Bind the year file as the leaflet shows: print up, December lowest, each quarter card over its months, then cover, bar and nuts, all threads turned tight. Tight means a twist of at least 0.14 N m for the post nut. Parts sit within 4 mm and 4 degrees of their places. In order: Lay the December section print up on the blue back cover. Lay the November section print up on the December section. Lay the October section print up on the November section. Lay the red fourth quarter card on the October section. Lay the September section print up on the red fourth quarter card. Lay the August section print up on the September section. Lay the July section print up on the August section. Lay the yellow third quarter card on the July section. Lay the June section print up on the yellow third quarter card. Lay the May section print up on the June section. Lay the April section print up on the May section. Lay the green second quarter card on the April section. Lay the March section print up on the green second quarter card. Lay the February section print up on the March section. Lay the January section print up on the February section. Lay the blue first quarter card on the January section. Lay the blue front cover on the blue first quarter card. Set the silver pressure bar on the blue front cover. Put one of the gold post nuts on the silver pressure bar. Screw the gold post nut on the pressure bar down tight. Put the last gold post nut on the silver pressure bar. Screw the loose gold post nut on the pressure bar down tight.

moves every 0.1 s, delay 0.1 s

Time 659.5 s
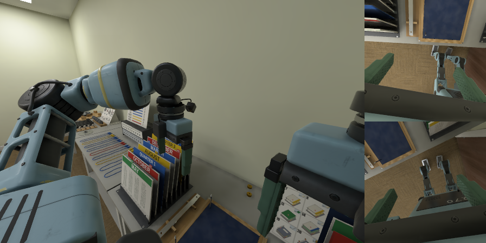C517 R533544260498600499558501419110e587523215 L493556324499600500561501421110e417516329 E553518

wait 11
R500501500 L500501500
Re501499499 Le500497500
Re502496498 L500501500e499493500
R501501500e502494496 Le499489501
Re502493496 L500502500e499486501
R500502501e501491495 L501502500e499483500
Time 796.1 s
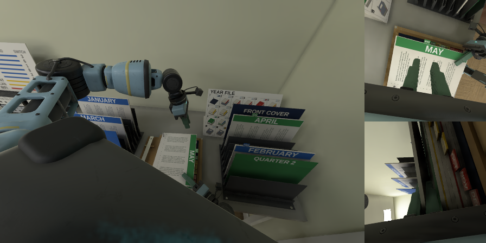C545 R501651309432506573508600499005e552629195 L508606349535593490492492401021e417545332 E530545

L531485507496499482500
L530485508496499483500
L531485508496498483500
L531485508496498482500e508510501
L530488507496498482500e508512501
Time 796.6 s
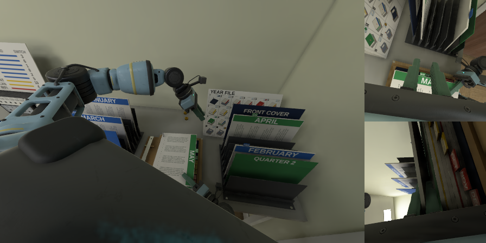C545 R501651309432506573508600499005e552628195 L525598354563576485491488401021e421551333 E530545

L530491507496498482500
L531497505496499483500
L531499505496498482500
L531505503496498483500
L530509502496498483500
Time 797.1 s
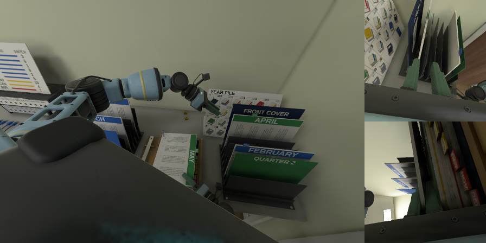C545 R501651309432506574508600499005e552629195 L542596357585551483490484402021e428564333 E530545

L524508501497498486500
L516506501498499491500
L509502501499499495500
hold
L500501500500500499500
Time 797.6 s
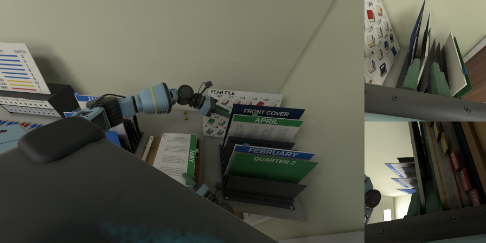C545 R501651309432506574508600499005e552629195 L552599358593534483489482402021e434574331 E530545

hold
hold
R500500500501500500510 L502499500
R500500500501500500509 L507501498
L513505497e511499502
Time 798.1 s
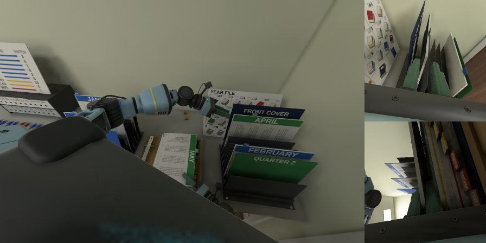C545 R501650309432505573507600500013e552629195 L552599358593533483488483402021e435575331 E530545

L519509497
L525509496
L528509495
L527509495
L522508496
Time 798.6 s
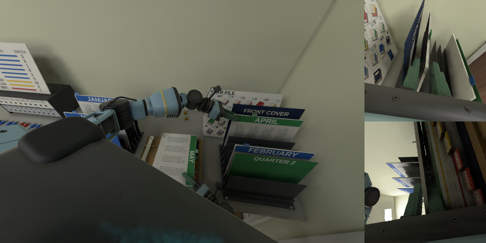C545 R501650309432505573507600500012e552629195 L564604355593533483488483402021e447577330 E530545

L516506497500499500479
L508503499
L502501500
L500500500
R500504498 L500499500
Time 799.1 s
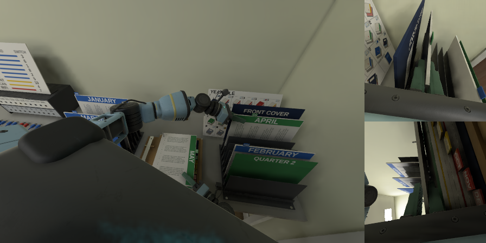C545 R501650309432505573507600500012e552629195 L570606354593533483489483402005e451578329 E530545

R502504492 L500493501
R504504485 L497486503
R506504476 L485480505e484487506
R507503470499499500504 L470481506e470488505
R507501468 L454485508e457493502
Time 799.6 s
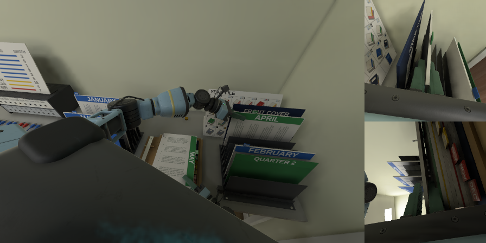C545 R502650303433505574507600500013e553629187 L565601355592534483489483402005e444573331 E530545

R507497470500500500515 L444489509e450496498
R507483478502500500500 L440493509e448498494
R507472486505499498500 L439493509e449497491
R508468499510499492500 L439497508e452497487
R509473508513499486500 L439498509e455496485
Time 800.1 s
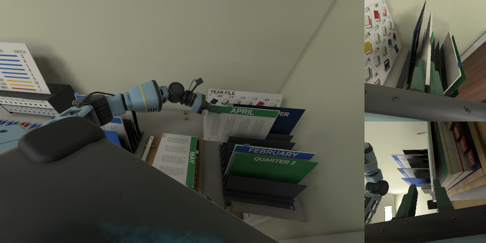C545 R506642292432503573510599506030e560627177 L535596360593534484489482402005e417570328 E530545

R511475513514500483500 L440499509e458494483
R511477513514500482500 L439502508
R510476513515499482500 L439500508501500499500
R510478512514499483500 L441500507501502500500
R510477513514500483500 L448495503501507502500
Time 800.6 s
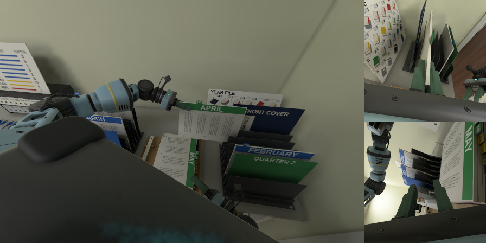C545 R512629299433505574541586531030e569627184 L502596364592534483488483402005e396566318 E530545

R510476513514499483500 L459490499502513505500
R510475513513498482500 L470486495504518507500e503488506
R510473513511496481500 L477484491505522508500e511489511
R508471512509494480500 L480483490505523508500e515491513
R506469512506492479500 L481483491504523508500
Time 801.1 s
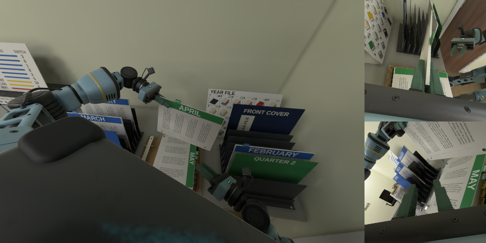C545 R517615306432511572564558551030e577625195 L482589361578547458461485409005e398560321 E530545

R504468512503490478500 L482485492504521507500
R504465512500488478500 L484486494504518506500
R503465511498487478500 L488490496502512505500
R502468510497487478500 L494494497501507503500
R500475510497489480500 L498497498500504500500
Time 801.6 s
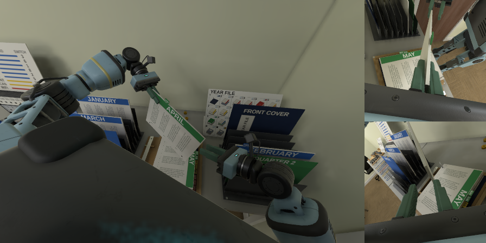C545 R519596312428538558569528567030e591611224 L474582357554559440436483425005e404557325 E530545

R495483510497492485500
R487498512498495492500
R480510514 L500499500499500500500
R477517515
R477517515 L500499500
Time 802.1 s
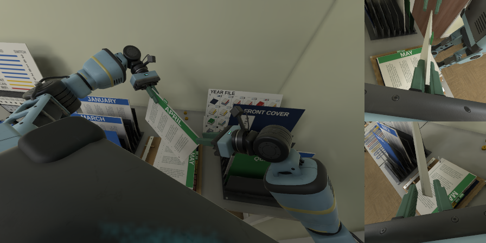C545 R513594319431553549565518574030e587604238 L474582357553559439434483426005e405557326 E530545

R482514512
R487510509500500500470
R493506504
R497502501
hold
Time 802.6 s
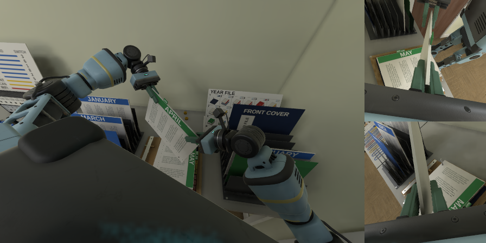C545 R505600324431553548565518574007e582605240 L474582357553559439435483426005e404557326 E530545

hold
L500499499499502499500
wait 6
L500500498
hold
hold
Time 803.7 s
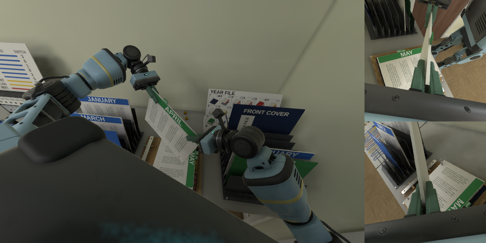C545 R505600324431554549566517573005e582605240 L474582357553559440435483426005e404557325 E530545

R500500500500500500500
L500500499500501500516
hold
hold
hold
R500501500 L497497503
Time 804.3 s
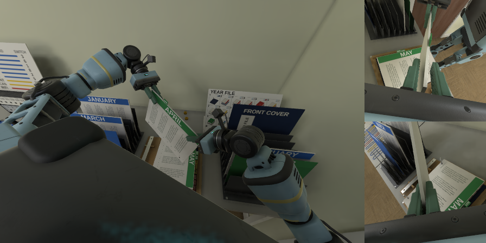C545 R506600324432555548566517573005e582605240 L474582357553560439435483426021e404557326 E530545

R499505499 L493493507
R499510498 L489488513
R499513497 L485482519
R499512497500501502500 L484481520
R499509497499501504500 L486484517
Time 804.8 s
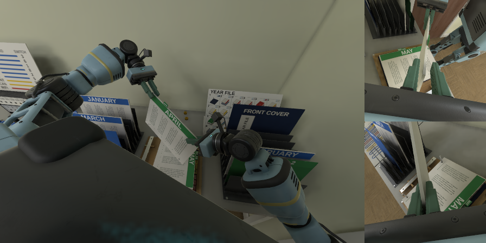C545 R505605323432554549566518573005e582608237 L468575363553559439434483426021e408554328 E530545

R499507497498502506500 L488487514500500501500e509483506
R499508496496504510500 L493495506503498506500e496480500
R497509494493506515500 L499506494508495512500e482487492
R497510492491508519500 L504516484511493517500e475495487
R497510491490509520500 L507520480513492520500e476496487
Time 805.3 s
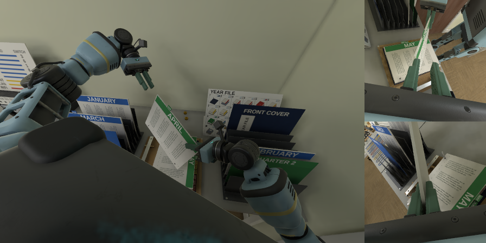C545 R504610321426546549566536565005e578614229 L464573365548569446440481422021e404547326 E530545

R498514491489509521500 L508525478514491521500e480497489
R498512493489509521500 L508523478514491521500
R498511493489509521500 L508521478514492521500
R498513492489509521500e479515471 L508523477513492521500
R498512492490509521500 L508522477513491521500
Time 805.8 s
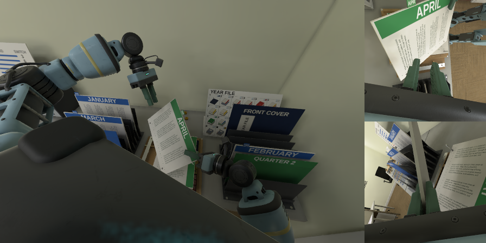C545 R503617317421527555554572542005e570623214 L469586354520594472462482410021e398546323 E530545

R498512492490509521500 L507521477513491521500
R499512493489509521500 L506523479512492519500
R499512493489509521500 L506526483511493517500
R499514493490509521500 L505531487509494515500
R498518492490509520500 L503534491507495511500
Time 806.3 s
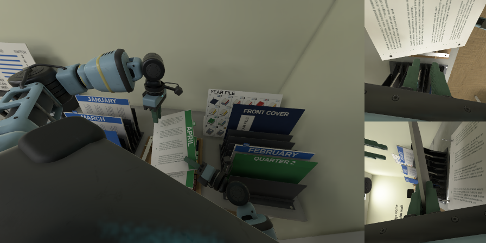C545 R503624313425509565526595517005e558628200 L472599343486599495481492402021e407548328 E530545

R497524493491508518500 L502536494505496509500e516510507
R495530493493506514500e484502486 L502537495504497508500
R495529495496503510500e492501493 L502532496504498506500
R496522497498502506500e499500498 L502525497503498504500
R498512498e502499500 L501514499502499502500
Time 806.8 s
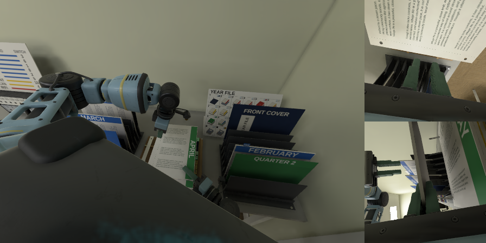C545 R501638309432499573501600501005e551629193 L473618340471596503487499401021e415554330 E530545

R500505498
L500501499
hold
L500500500
hold
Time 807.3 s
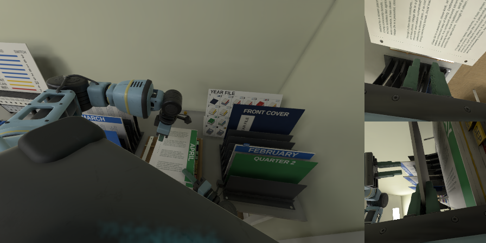C545 R501640309432500573500600500005e552629193 L473620340470595504488500401021e416555331 E530545

hold
hold
hold
R500498500 L500500501
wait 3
R503499500501499501500
R505499500501498501500
R505499501
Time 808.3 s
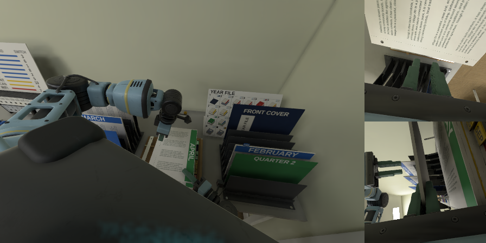C545 R502640309431500573500600500005e554629194 L473620340470595504488500401021e416555331 E530545

hold
hold
hold
R499500499
R499502499
R499504499
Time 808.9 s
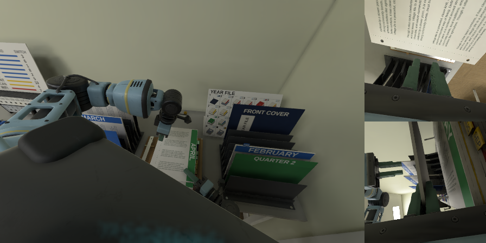C545 R502641309431500572500600500005e553629194 L473620340470595504488500401021e415555331 E530545

R499505499
R500506500
R500507500 L501499500
R500508500500500500500 L506498498499500499500
R500509500500500499500 L514496495499499498500
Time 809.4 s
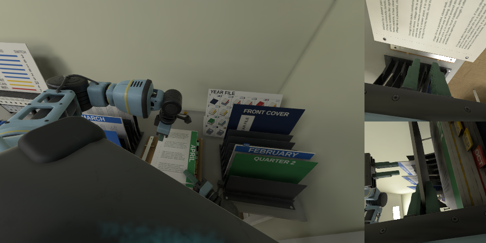C545 R502644309431500572500600500005e552629194 L474620340470595503488500401021e416555331 E530545

R500510500501500497500 L527492491498499496500
R500511500501500495500 L538488488496500493500
R500509500500500495500 L546486485495500492500
R500505500500500497500 L548485484495499492500
L548485484495499491500e531498506
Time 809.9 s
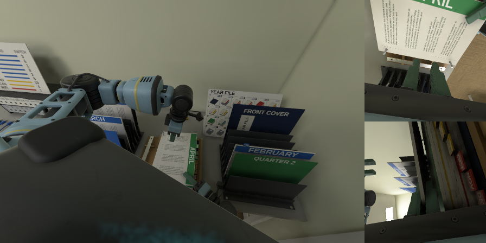C545 R502650309431506572507600499005e553629195 L493615334480598497489495401021e429556334 E530545

L548485484496499491500e531497505
L548485484496499491500e532499503
L549485484495499491500e532499501
L548485484495499491500
L549485484495499491500
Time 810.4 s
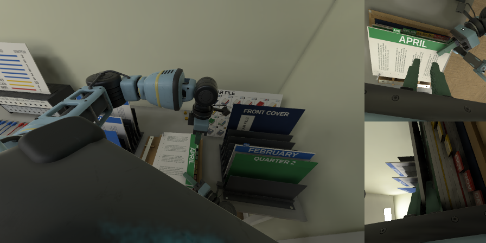C545 R502650309431506572508600499005e552629195 L519606326497599489489489401021e447554336 E530545

L549485485495499492500
L549487485496500492500
L550490486497500493500
L550494488498500495500e541497490
L551498490e545495487
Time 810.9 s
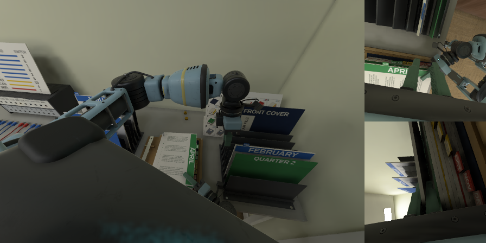C545 R502650309431506572508600499005e552629195 L547600319510598482488483402021e468554332 E530545

L549501492
L543507493
L535511494500499499500
L520514495
L507513497
